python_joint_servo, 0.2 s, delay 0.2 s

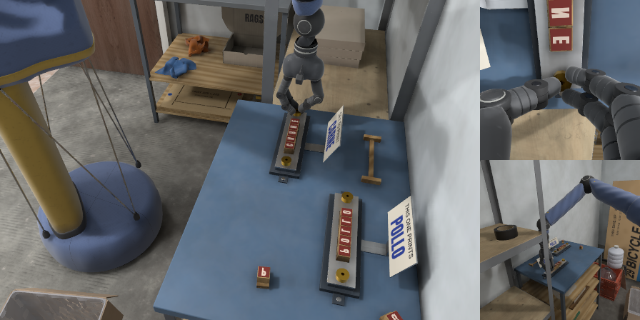R joints -43 117 18 109 -57 10 -7, 626 -596 56, 0 0 -100, -68 73 0, 2, tips 0 -11 172, 15 16 177, -15 13 176. Torso joints 681. Base. Camera 34 -1345 761, 33 63 -70, 88 -47 -1
arm.servo_j([-0.754, 2.048, 0.317, 1.898, -0.998, 0.170, -0.120])
arm.gripper.move(0.002)
arm.move_thumb(0.000, -0.011, 0.172)
arm.move_index(0.015, 0.016, 0.177)
arm.move_middle(-0.015, 0.013, 0.176)
torso.move(0.681)
base.move(0.000, 0.000, 0.000)

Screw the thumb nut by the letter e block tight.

arm.servo_j([-0.807, 1.996, 0.412, 1.892, -1.067, 0.140, 0.647])
arm.gripper.move(0.000)
arm.move_thumb(0.000, -0.008, 0.171)
arm.move_index(0.015, 0.009, 0.175)
arm.move_middle(-0.015, 0.007, 0.174)
torso.move(0.682)
